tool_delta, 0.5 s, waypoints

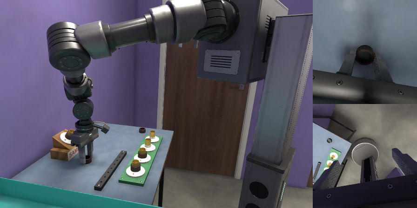R 188 -31 1231, 0 100 0, 84 0 53, 110. L -265 435 725, 1 100 0, -32 0 -95, 36. Camera 453, 1 26 97, 100 -4 0

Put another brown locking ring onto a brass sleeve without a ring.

R500500500500500498500 L523477443499499475464
